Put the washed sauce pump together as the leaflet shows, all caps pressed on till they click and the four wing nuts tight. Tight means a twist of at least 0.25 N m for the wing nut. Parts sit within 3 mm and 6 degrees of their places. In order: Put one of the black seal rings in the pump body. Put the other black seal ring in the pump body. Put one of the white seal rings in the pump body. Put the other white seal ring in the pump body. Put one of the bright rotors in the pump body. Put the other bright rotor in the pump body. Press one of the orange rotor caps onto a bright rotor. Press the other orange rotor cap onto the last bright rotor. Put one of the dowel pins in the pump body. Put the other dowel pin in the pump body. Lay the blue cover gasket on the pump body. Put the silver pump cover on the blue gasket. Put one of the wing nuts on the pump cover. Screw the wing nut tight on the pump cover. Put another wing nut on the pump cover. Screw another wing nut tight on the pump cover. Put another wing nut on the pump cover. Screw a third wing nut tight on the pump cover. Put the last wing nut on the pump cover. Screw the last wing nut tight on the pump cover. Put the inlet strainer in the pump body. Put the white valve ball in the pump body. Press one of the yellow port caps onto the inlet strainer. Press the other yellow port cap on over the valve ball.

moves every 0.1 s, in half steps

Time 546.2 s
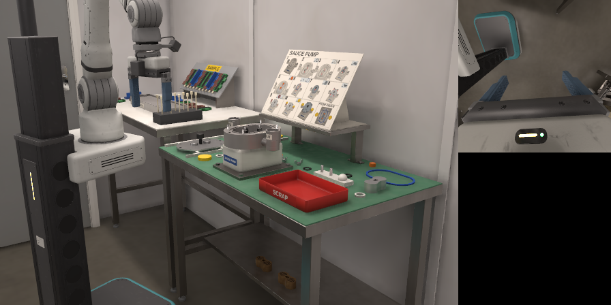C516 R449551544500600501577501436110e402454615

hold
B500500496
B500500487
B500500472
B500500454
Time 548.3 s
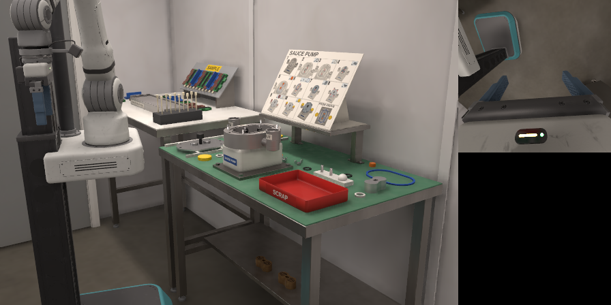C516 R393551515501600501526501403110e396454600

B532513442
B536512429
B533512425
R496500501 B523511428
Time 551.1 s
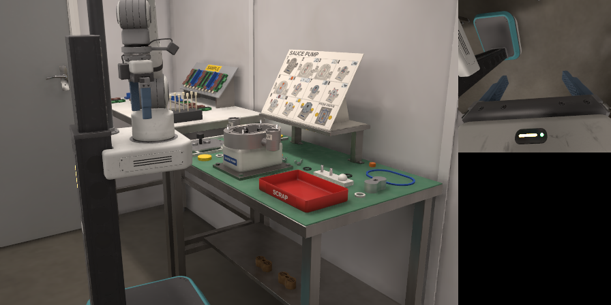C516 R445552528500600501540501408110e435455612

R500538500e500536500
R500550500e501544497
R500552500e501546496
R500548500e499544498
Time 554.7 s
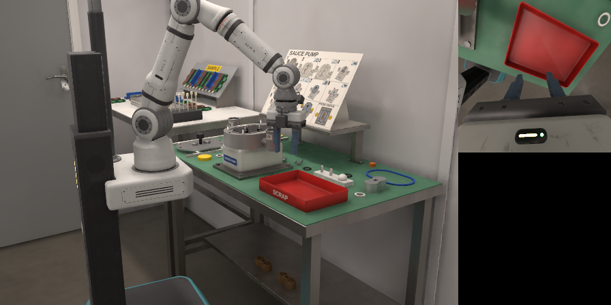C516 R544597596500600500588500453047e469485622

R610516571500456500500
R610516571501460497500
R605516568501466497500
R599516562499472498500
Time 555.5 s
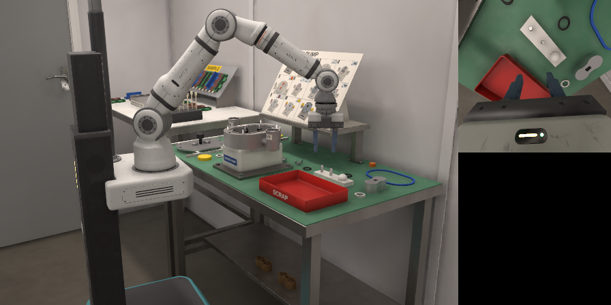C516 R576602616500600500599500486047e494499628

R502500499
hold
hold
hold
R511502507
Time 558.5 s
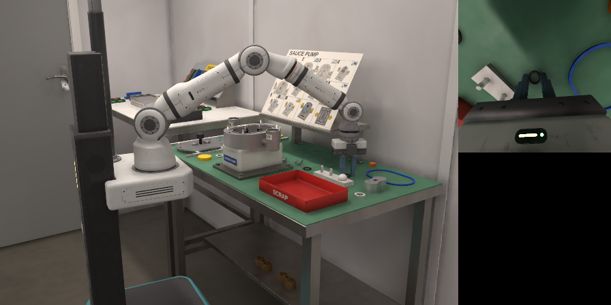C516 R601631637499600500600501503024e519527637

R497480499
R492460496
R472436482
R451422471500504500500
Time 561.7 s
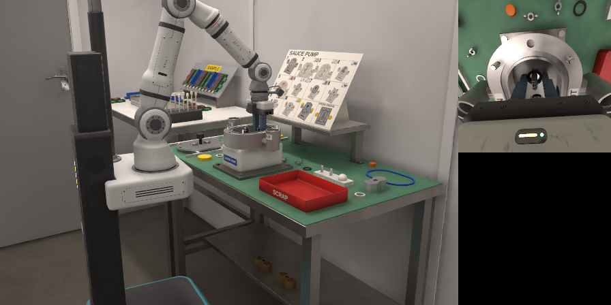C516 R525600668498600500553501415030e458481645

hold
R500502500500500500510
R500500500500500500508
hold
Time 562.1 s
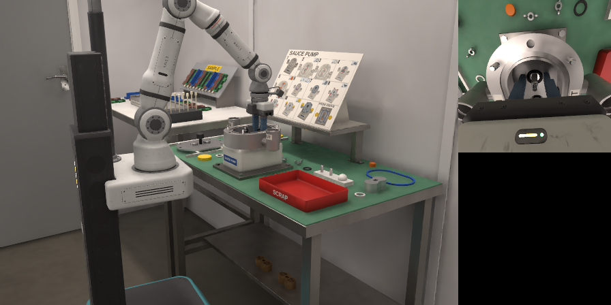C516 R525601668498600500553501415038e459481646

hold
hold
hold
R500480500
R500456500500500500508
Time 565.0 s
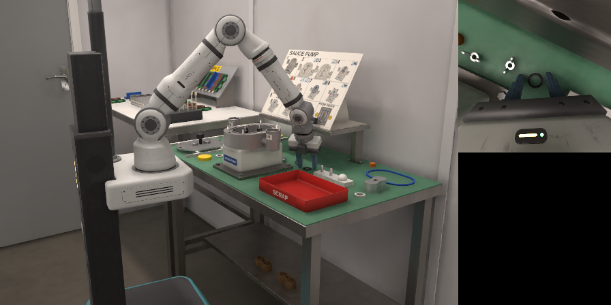C516 R569630660515594530588501453040e500503640

hold
R500500500
hold
R500498500
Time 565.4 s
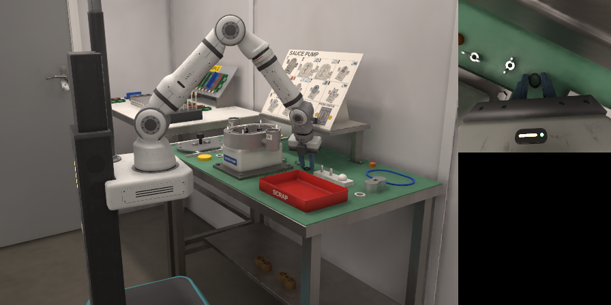C516 R569630660515594530588501453025e500503640

R497480497
R489456493
R476424487
R464402481500498500500
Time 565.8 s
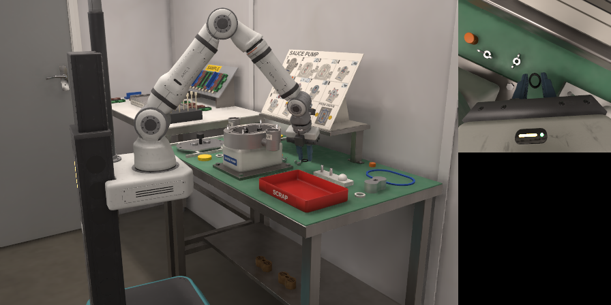C516 R566619658516594530588501453025e494498639

R453388481500484500500
R445384482500468500500
R434388488501446502500
R422394496501428502500
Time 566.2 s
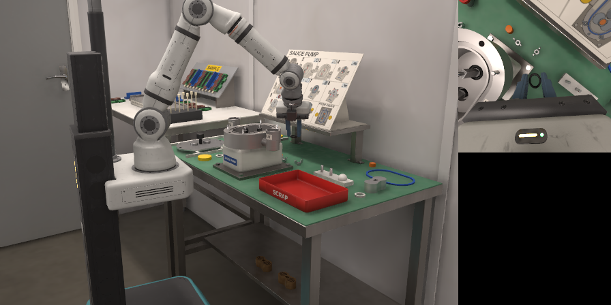C516 R553595655506594534598501480025e475487636

R406412510498418501500
R389432523498420501500
R376460527501434502500
R372482522501452502500
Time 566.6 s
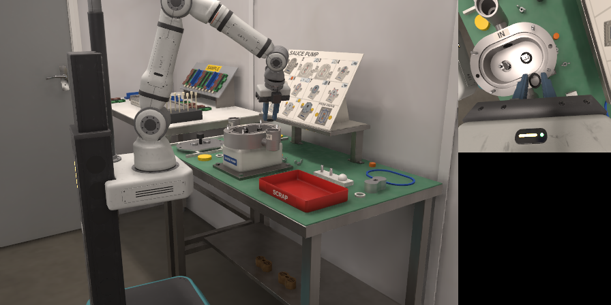C516 R530583659490594533595500530025e458481637

R380504515501474502500
R396518512
R431530508
R464532506
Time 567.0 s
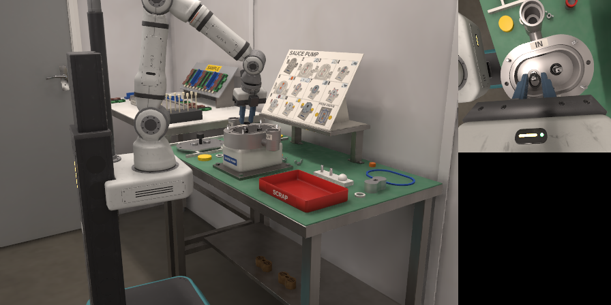C516 R512587661487594532593500537025e443478637

R489522504
hold
R500500500
hold
R500502500
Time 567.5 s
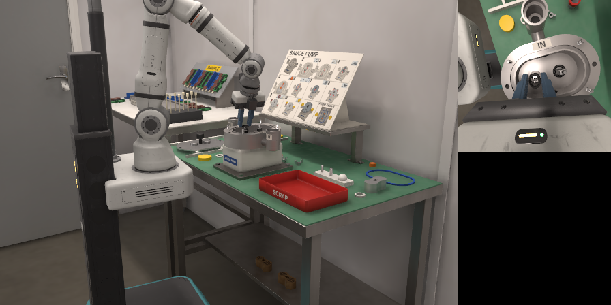C516 R511589662487594532593501537025e444478637

R501510502
R499522503
R499532503
R498536501
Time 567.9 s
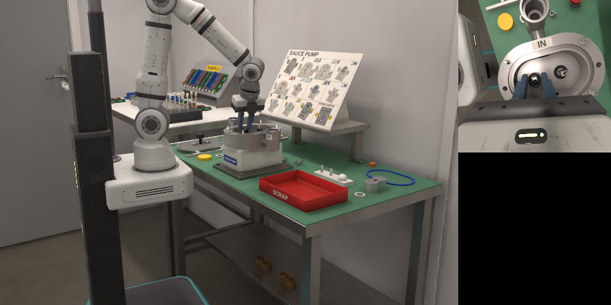C516 R511593662486594532593501537027e447478638

R500534500
R500528500
R500520500
R500512500500500500492
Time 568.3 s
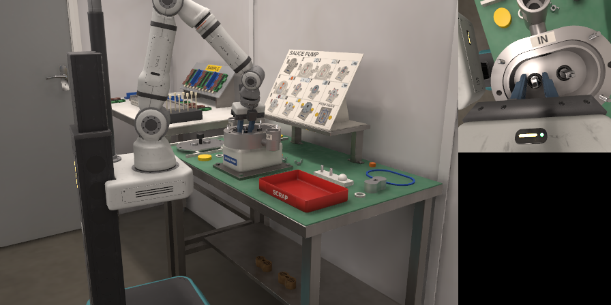C516 R511599662486594532593501537030e451479638

hold
R500502500500500500510
R500502500500500500508
hold
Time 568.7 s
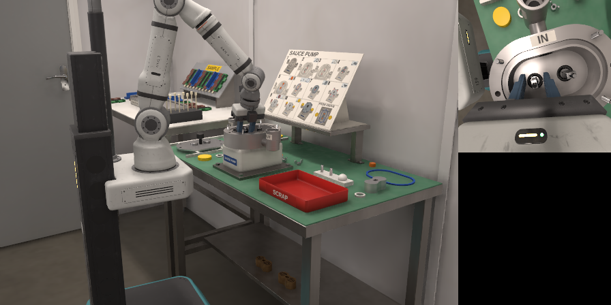C516 R511600662486594532593501537039e452479638

hold
hold
hold
R499478498
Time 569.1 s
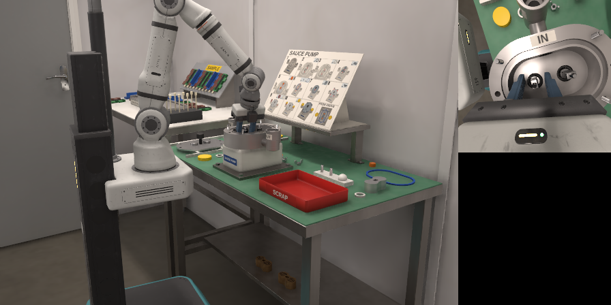C516 R511600662486594532593501537039e452479638

R501456497500502500508
R509436488497504499500
R520430474493510498500
R546434452488518496500
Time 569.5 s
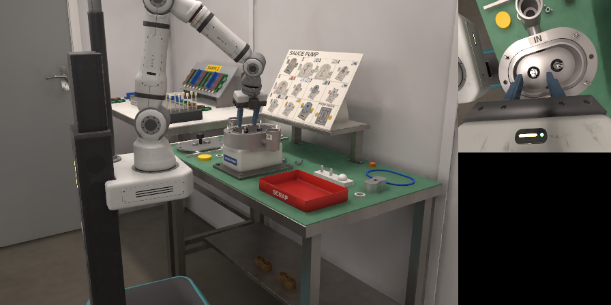C516 R514586658489595530595501532047e444478637

R571446432483526495500
R590468419480532497500
R597488416475536496500
R599504416475536496500
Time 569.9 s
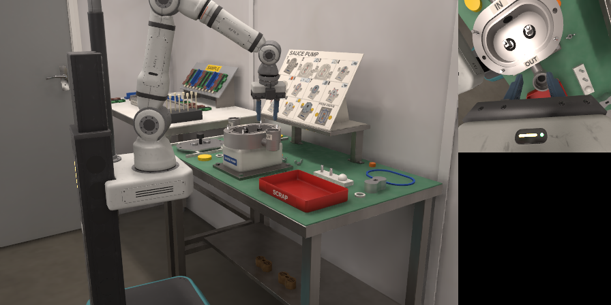C516 R533580641497599516600501509047e450479636

R599516416476536498500
R597530416478532499500
R595542421481526500500
R592552425487516500500
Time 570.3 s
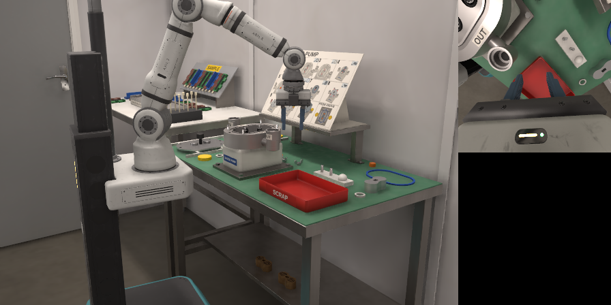C516 R553587624499600503599501488047e468484633

R589558428494508500500
R586564431
R585568434
R585570435
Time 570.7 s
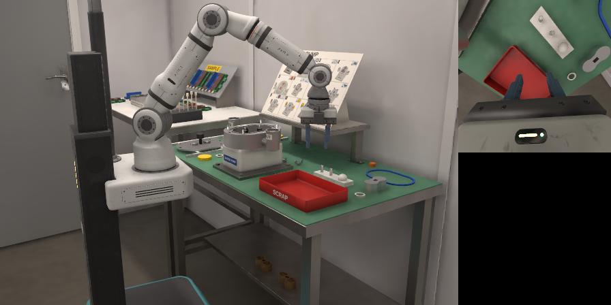C516 R571600610498600501599502486047e488495626

R585572435
R585572435
R583574436
R578572440
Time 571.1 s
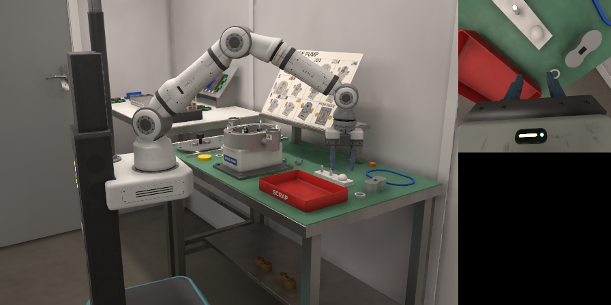C516 R588614596498600501599502486047e506512618

R572568447
R556556461
R537542474
R519522487
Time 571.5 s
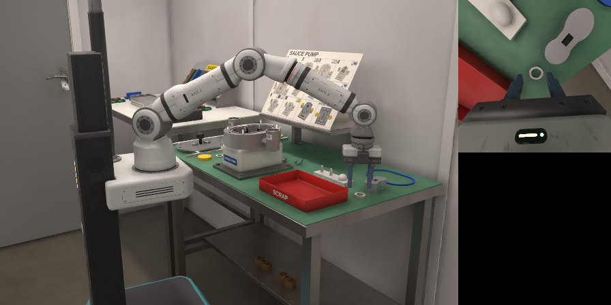C516 R598625589499600501599502486047e516528612

hold
hold
hold
hold
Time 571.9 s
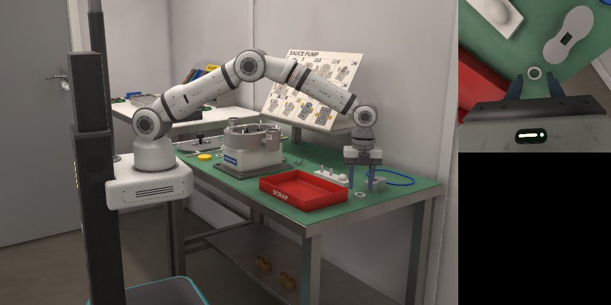C516 R599625589499600501599501486047e517530612

R500516500
R500530500
R500532500
R498522501500500500479
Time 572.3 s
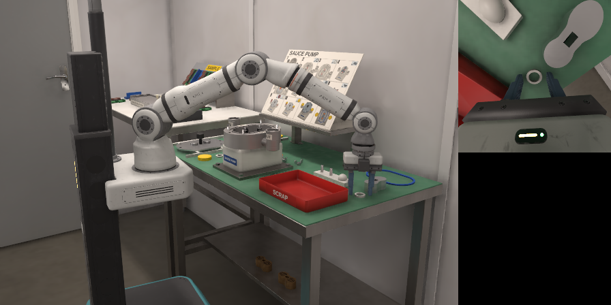C516 R599630589499600501599501486047e518532612

hold
R500502500
hold
hold
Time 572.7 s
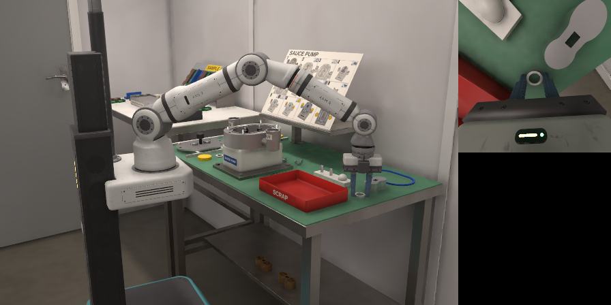C516 R599631589499600501599501486031e518532612

hold
R498498501
R492486507500500500492
R482470515
R460452531
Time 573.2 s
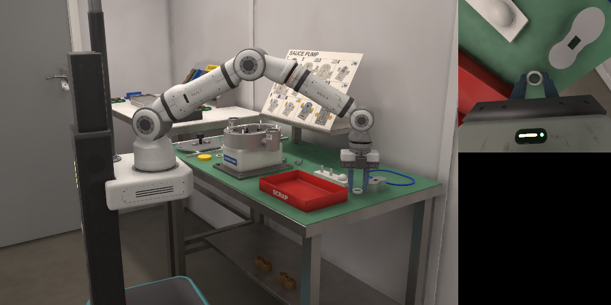C516 R596627591499600501599501486031e517529612

R438442548
R424436561
R418434568
R417434572
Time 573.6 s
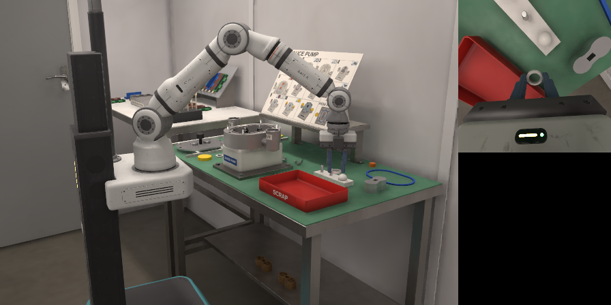C516 R580614604500600501599500486031e504509620

R416436575
R420438580
R424440585
R431444591
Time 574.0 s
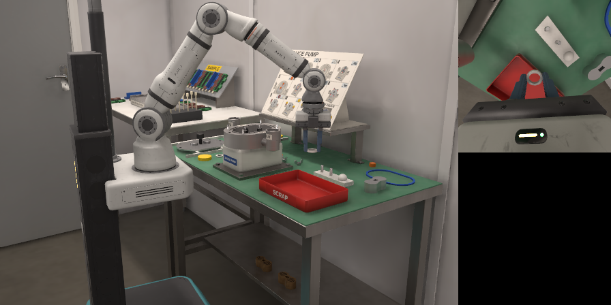C516 R564601621500600500599500486031e487494629

R437448597
R442452604
R445456607
R438458605
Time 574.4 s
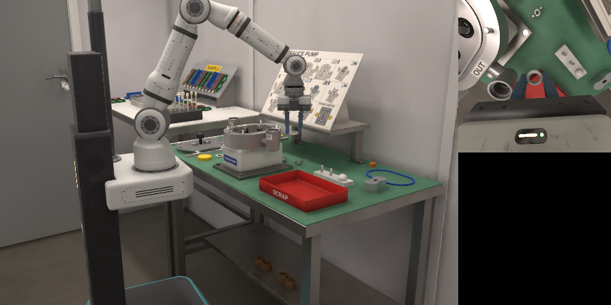C516 R551591642500600500599500486031e473486638

R429460600
R418462591
R413470582
R414488575
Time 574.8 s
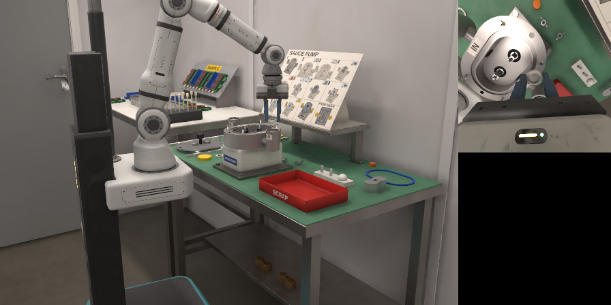C516 R534584660500600500599500486031e457480642

R426510565
R452526543
R478530523
R494520508
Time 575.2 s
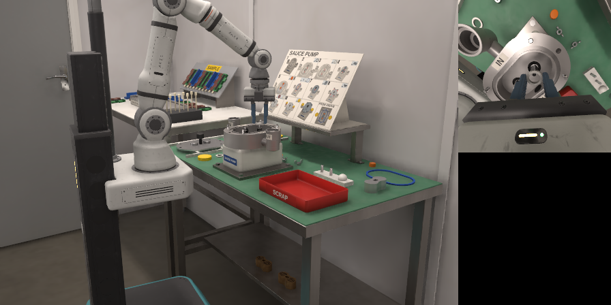C516 R525589668499600500599501486031e451479643

R499508503
hold
hold
R500512500
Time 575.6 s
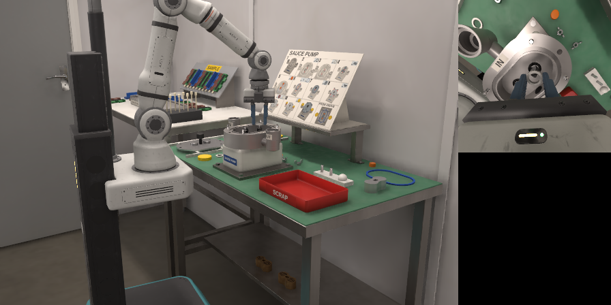C516 R525590668499600501599501486031e452479643

R500524500
R500532500
R501536502
R500534500
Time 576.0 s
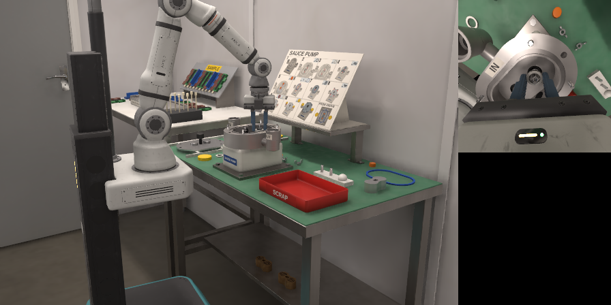C516 R525597668499600500599501486031e455480644

R500528500
R500518500
R500512500
R500506500
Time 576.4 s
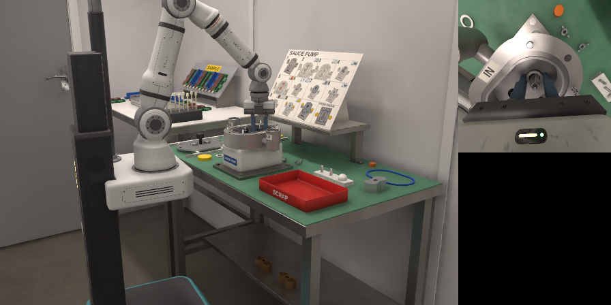C516 R525601668499600500599501486031e458481645

R500502500500500500510
R500500500500500500508
R500500500
hold
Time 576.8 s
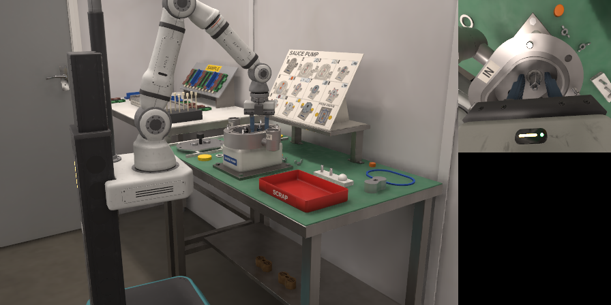C516 R525601668499600500599501486039e459481645

hold
hold
R500490500
R500480500500500500483
R500482500
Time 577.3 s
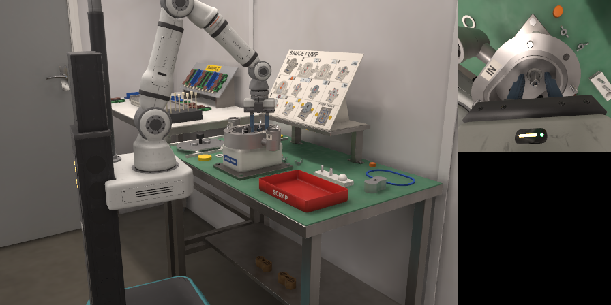C516 R525598668499600500599501486036e457481645

hold
R500504500
R500508500
R500506500
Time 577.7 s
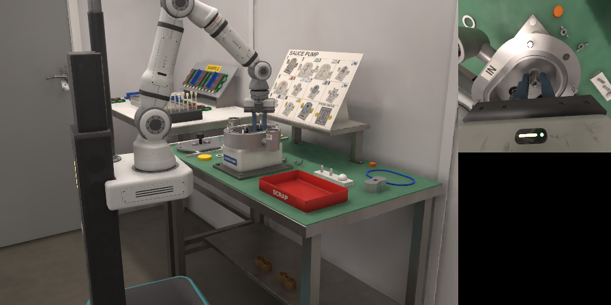C516 R525599668499600500599501486022e457481645

hold
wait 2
R500504500
R500508500
R500510500
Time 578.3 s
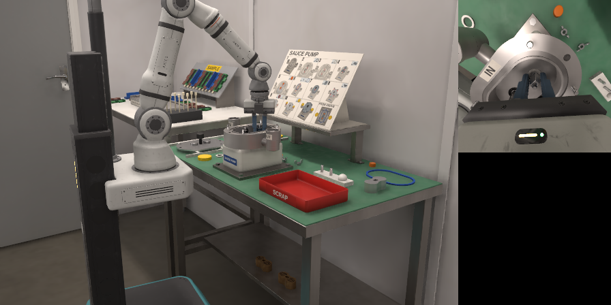C516 R525600668499600500599501486022e458481645

R500508500
R500506500
R500506500
hold
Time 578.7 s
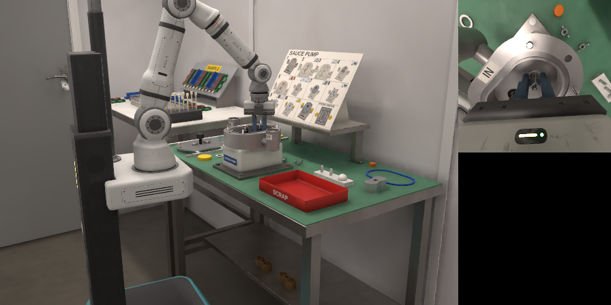C516 R525601668499600500599501486022e459481646

hold
R500498500
R500492500500500500517
R500488500
R498488501
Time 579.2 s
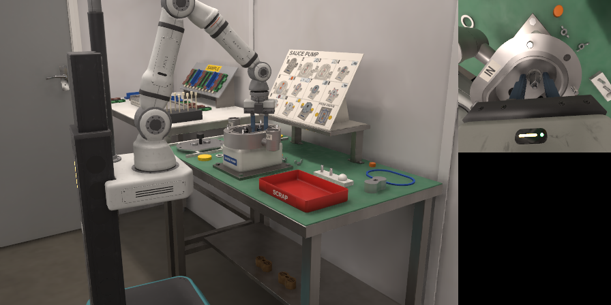C516 R525599668499600500599501486037e458481645

hold
R500498500
hold
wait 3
R500480500
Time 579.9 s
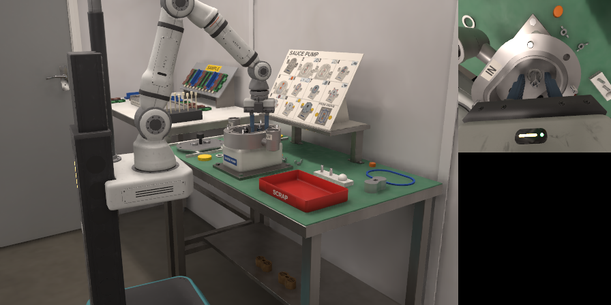C516 R525599668499600500599501486039e457481645

R498458501500500500508
R494442506
R486438515500498500500
R467442539500496500500
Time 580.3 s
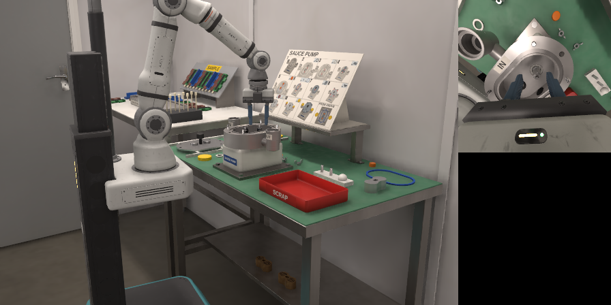C516 R524588670499600500599501486047e450479643

R444452563500494500500
R429462581498492501500
R425474588500490500500
R427500594501490502500
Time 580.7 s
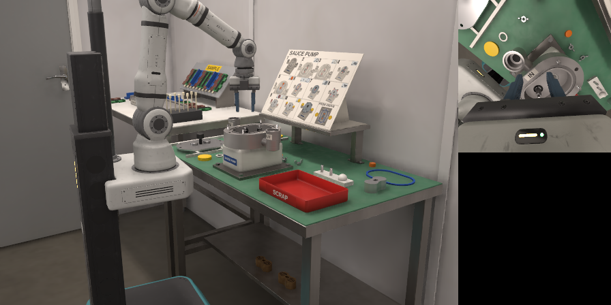C516 R511580685500600499600500492047e441478642

R430528595501490502500
R438554594501488502500
R440570587501490502500
R443578572503492501500
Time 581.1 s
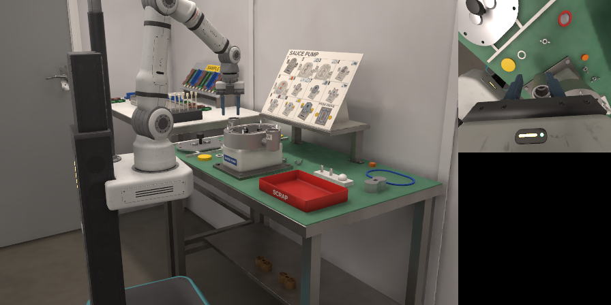C516 R497589704499600499600501499047e444479649

R447582553502492499500
R457582517
R467586484
R480596467
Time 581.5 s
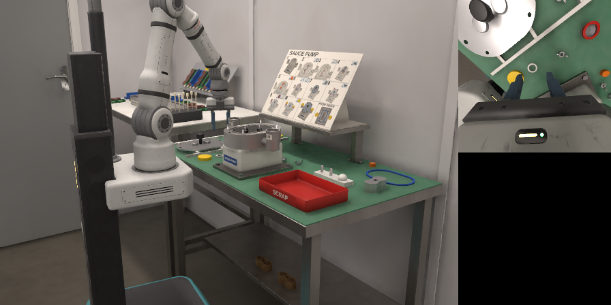C516 R488606709500600499600500503047e448481658

R489600470
R496584482
R497556492
R499528498
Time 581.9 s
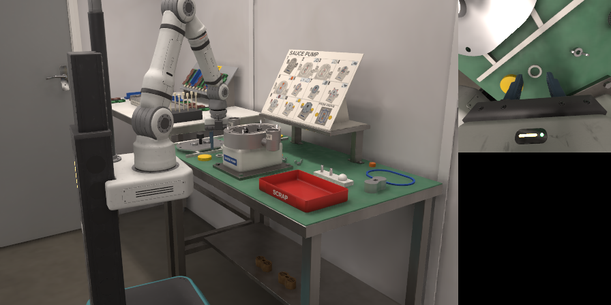C516 R486623705500600499600500503047e456485667

hold
hold
hold
hold
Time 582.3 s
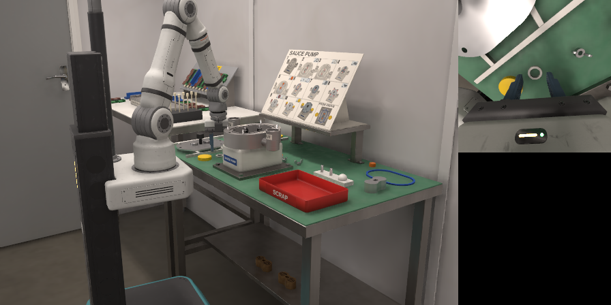C516 R486625705500600499600500503047e457486668

R500514500
R500530500
R500532500
R500522500501498502479
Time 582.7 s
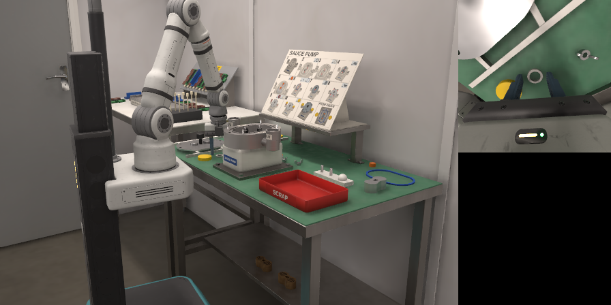C516 R486629705500600499600500503047e460488671

hold
R502502499500500500500
hold
R500500500
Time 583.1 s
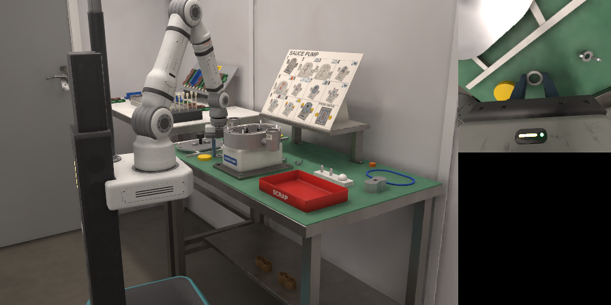C516 R486631705499600499600501503031e461488672

hold
R500496500500500500492
R499480503
R498460505
R495430515
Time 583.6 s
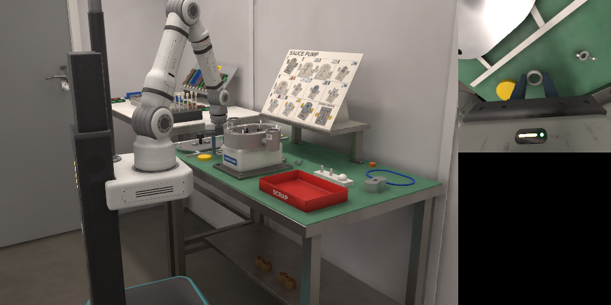C516 R486626705499600499600501503031e458486670

R493404522
R491388522
R493382515
R498386501
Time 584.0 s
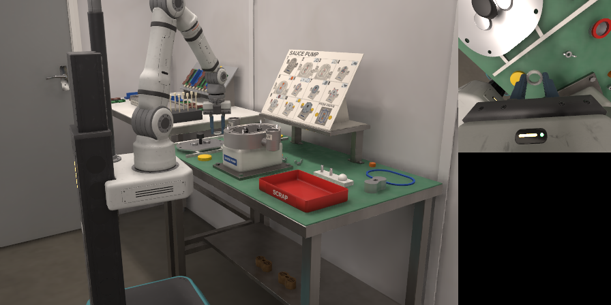C516 R485604709500600499600500503031e446480656

R505394479
R515412446
R523434417
R533456397
